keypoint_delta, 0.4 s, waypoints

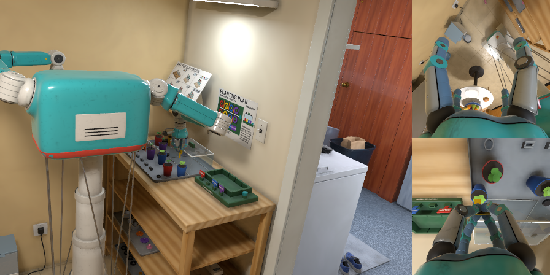R -58 712 1840, 6 100 4, 21 -5 98, 2, tips 0 -7 123, 8 0 123, 0 7 124, -8 0 122. L -672 507 1762, 0 100 0, 85 0 53, 126, tips 0 73 123, 73 0 123, 0 -73 123, -73 0 123. Base. Camera 872, 4 32 95, 99 -12 0

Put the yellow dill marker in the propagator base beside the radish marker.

R616527411510500507508500498t500512493i485500490m500482489r513500491 L500500500 B500500500
